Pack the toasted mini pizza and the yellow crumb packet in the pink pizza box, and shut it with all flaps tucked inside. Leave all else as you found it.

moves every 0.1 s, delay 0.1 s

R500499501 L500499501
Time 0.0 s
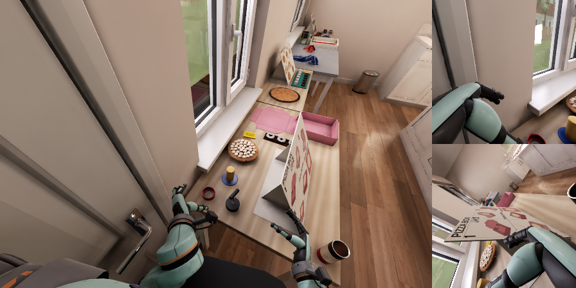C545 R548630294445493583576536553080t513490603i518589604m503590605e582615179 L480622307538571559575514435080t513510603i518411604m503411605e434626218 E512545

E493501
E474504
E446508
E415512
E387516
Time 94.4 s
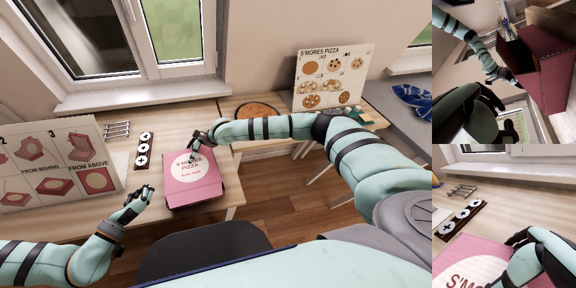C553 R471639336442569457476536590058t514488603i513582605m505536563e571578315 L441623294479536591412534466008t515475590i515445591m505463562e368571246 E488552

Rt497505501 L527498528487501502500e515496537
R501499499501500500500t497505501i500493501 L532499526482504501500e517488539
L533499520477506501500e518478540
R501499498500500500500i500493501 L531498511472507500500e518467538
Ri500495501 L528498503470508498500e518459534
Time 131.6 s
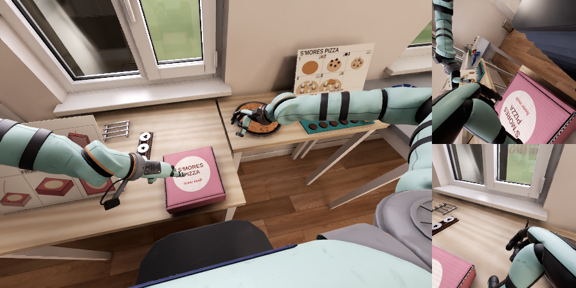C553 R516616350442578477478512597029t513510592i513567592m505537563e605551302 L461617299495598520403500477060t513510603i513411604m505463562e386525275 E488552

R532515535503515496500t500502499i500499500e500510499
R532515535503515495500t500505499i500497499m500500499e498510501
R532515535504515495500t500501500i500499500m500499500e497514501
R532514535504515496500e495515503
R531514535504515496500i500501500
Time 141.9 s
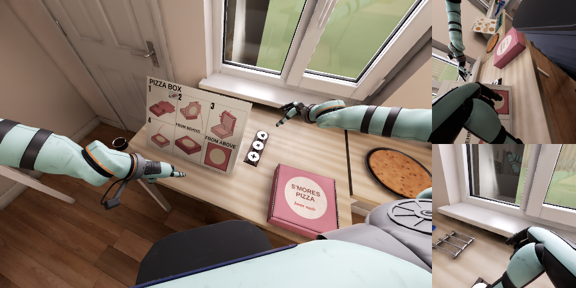C553 R563618368442579521534500594061t512489603i513589604m505537562e620552283 L461618299495598520403500477060t513510603i513411604m505463562e386525275 E488552

done
